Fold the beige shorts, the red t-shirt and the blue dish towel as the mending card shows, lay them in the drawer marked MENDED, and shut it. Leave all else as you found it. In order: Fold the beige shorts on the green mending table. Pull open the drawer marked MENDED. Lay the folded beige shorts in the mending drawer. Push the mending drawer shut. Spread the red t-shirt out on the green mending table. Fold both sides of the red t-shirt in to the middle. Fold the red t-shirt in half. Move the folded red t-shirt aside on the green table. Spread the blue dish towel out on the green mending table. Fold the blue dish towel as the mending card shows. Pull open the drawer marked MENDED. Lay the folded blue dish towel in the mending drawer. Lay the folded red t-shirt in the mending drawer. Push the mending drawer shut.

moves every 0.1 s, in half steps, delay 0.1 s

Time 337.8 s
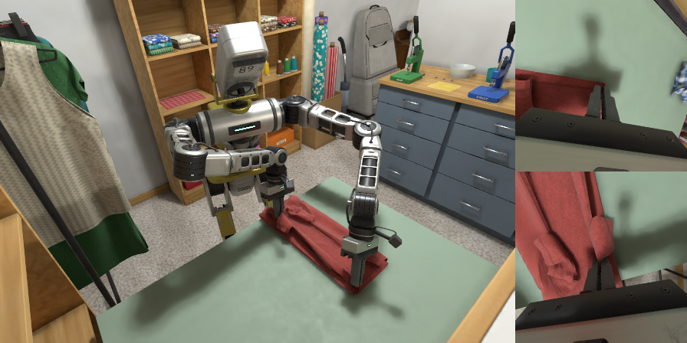C535 R508680435501597475420486442004e450604409 L555685369486586451427458446004e583622463

R514520513496500505500 L505508504493500508500
R511520510496500505500 L505508504493500508500
R506512506 L504504501
hold
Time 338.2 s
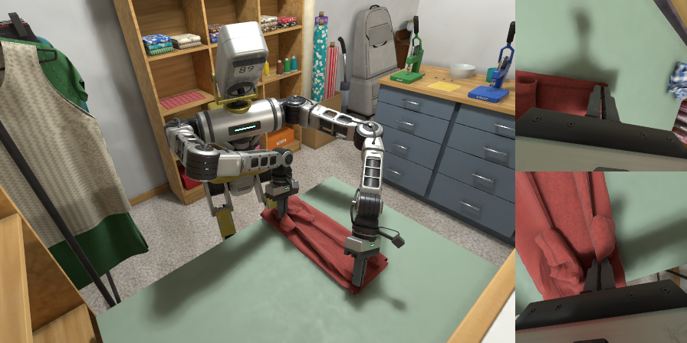C535 R511685437498596472420482443004e457607412 L557686370481583447430451448004e586625466

hold
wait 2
R503502503500500500510 L501500503500500500504
R504504506500500500516 L503500503500500500509
R506504506 L507500505
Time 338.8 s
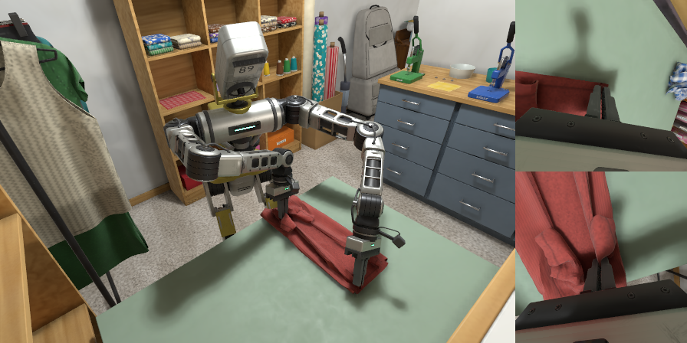C535 R511685437498596473420482443012e458607412 L556686370481583448430451448007e586625466

R507502505499500502503 L506500506
R508500507 L510498508
R510498508500500500503 L514496509500500500503
R512494508 L517496512
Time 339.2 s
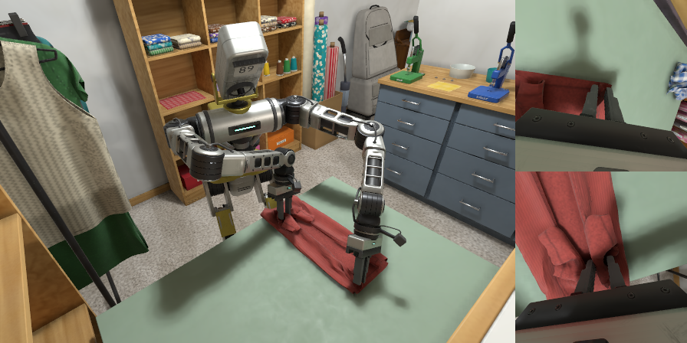C535 R512685439497596472420481443023e460607413 L558686371481583448430451448014e587625468

R512490508 L518496515
R508488507 L522494516
R505486504501500498505 L523490519501500498506
R498480499505500491500 L522482522508500488500
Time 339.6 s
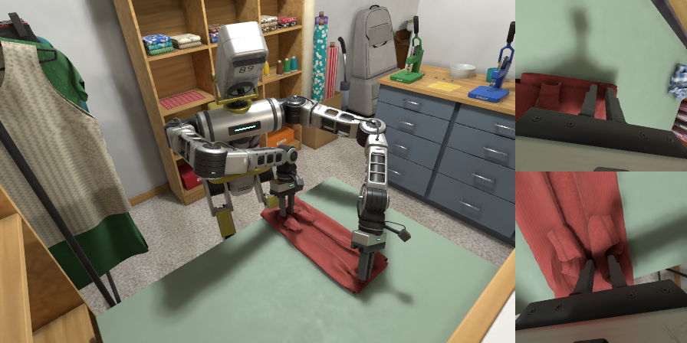C535 R514683441498596472420482443031e462606414 L563685375481583448430451448023e591624472

R489470494512500485500 L521474531516500478503
R477458486515500482500 L518458538520500473500
R471450481515500482505 L517446548523498472505
R464442477515500482500 L517436555523498472500e503440510
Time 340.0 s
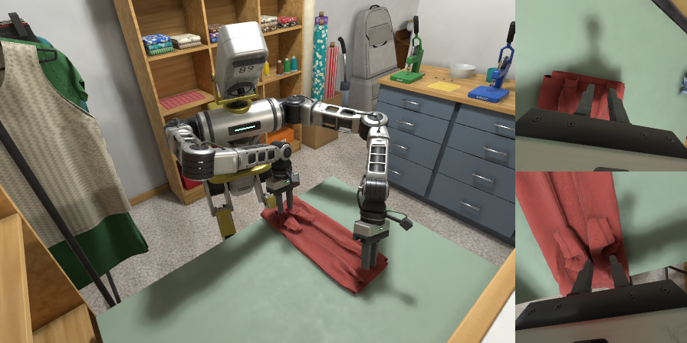C535 R512677439506598479419493442031e452604410 L566679380492589456424466445026e591618473

R460440475512500483500 L514434556519500475500
R472460482508500490500 L510458537514500484500
R490486492503500497500 L504486514506500494500
hold
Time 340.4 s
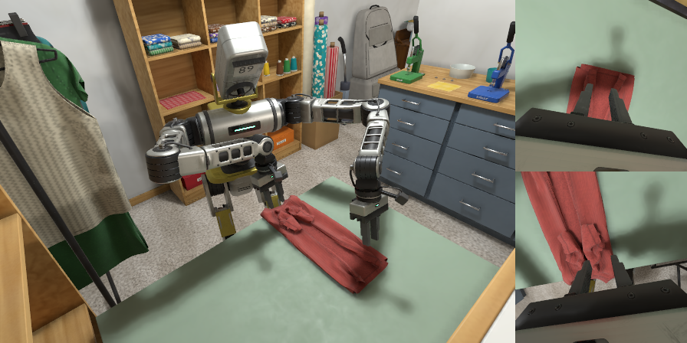C535 R505666435518598487419507442036e434601405 L569667391509594467420487441031e592608475

hold
hold
hold
L500500500 B500500505
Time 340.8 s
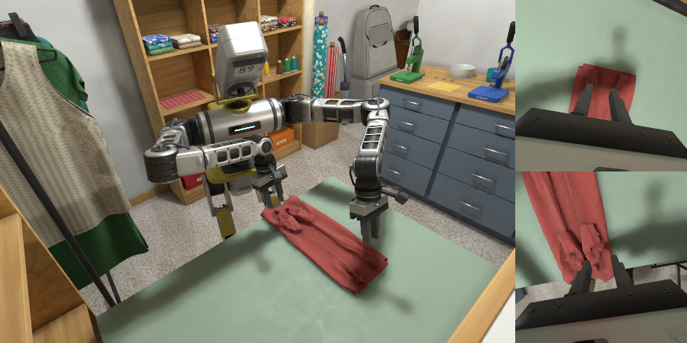C535 R505666435518598488419508442036e433602405 L569667391509594468420488441031e592608475

B500500517
B500500535
R501500503 L503500503 B500500551
B500500561
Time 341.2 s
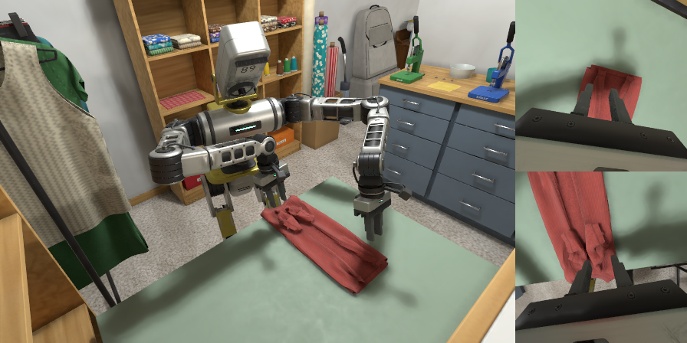C535 R510666437519598489423508436036e443602402 L577667398511594469425488435031e594608486

R502500501 B500500564
L500500500 B500500561
B500500553
B500500539
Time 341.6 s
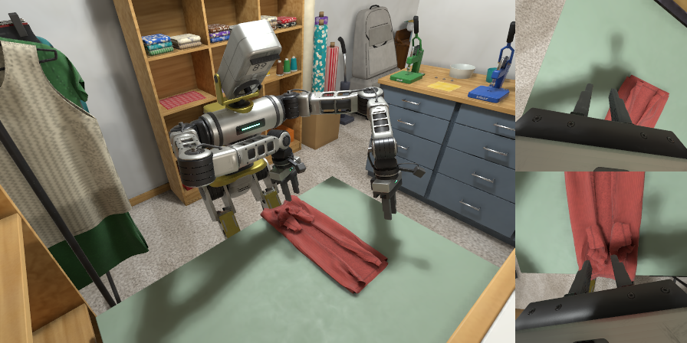C535 R523666445520598493436507423036e463602399 L596667419516594471438487423031e596608508

B500500521
R498500499 L500500497 B495500505
L498500496 B483500499
R497498500 B468500498
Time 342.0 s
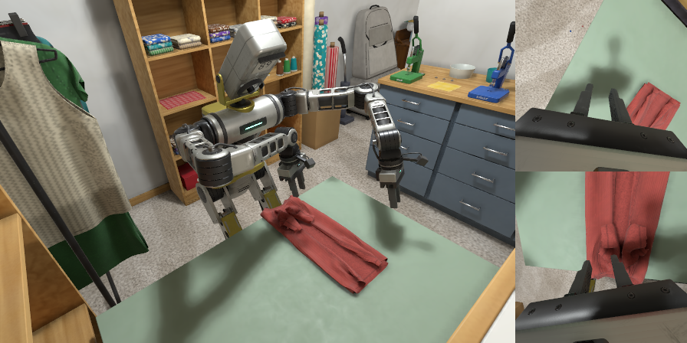C535 R526666448520598494440507420036e466602399 L601667427518594472442487419031e596608514

B454500500
B445500500
B443500500
B447500500
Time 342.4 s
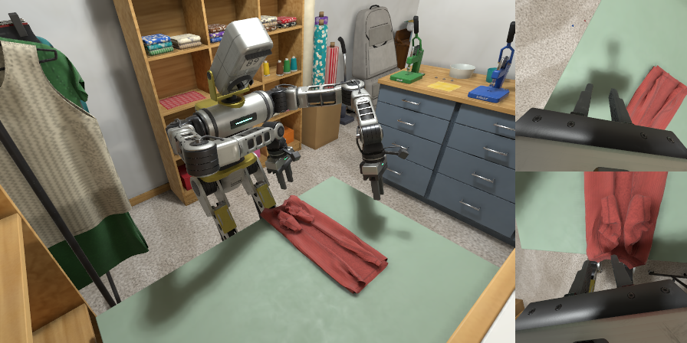C535 R515666462520598494440507420036e455602413 L590667440518594472442487420031e585608527

B457500500
B471500500
B487500500
hold
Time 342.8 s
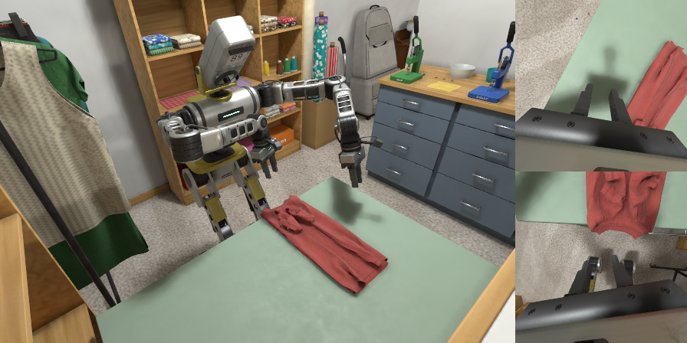C535 R503666478521598493440507420036e443601429 L577667456518594472442487420031e573608543

hold
hold
hold
hold
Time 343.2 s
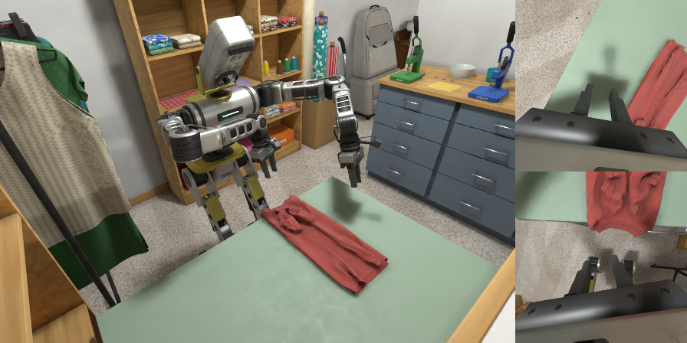C535 R503666478521598494440507420036e444601428 L578667456518594472442487420031e574608542

hold
R496500492494490498503 L485500504499514492503
R493502482487480498505 L470500507499528484505
R491502478484476495500 L464500511499534482500
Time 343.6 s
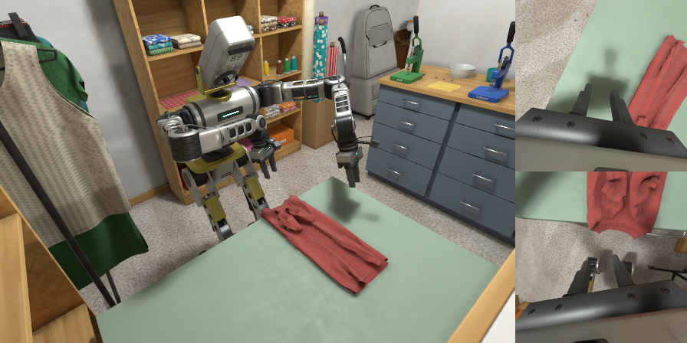C535 R503666477522597492444506417041e443601428 L576667456520594471436490424036e574608543

R491502478484474495500 L464502511498534483503
R491502478484474495500 L464502511498534483500
R491500478484476495505 L463502510499534482503
R491502478484476495500 L463502510499534482500
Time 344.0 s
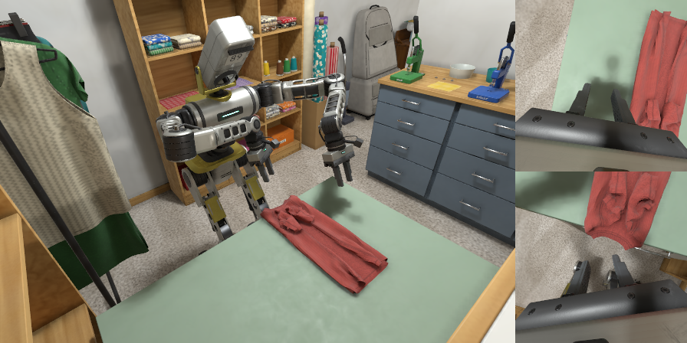C535 R501666472527595485461497408046e440600427 L568667458524590464418498442042e575607547

R492502477484476495503 L464500511498534483503
R493502480485476496500 L464500511498534483500
R491502478485476496500 L464502511497534480500
R491502478484476495500 L463502510497534480500e500492507
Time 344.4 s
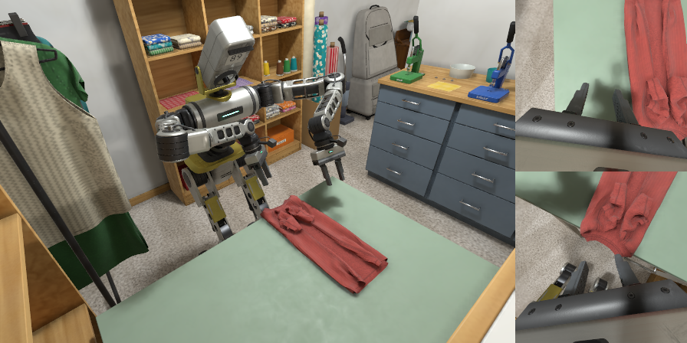C535 R499667467534591479480485403049e434599425 L559668461526585455406511468045e575607550

R491502478484476495504 L463500510498534483506
R491500478484476495500 L466500509498534483500
R491502478485474496500 L466502509499534482500
R491502478484474498500e471492496 L463502510499534482500
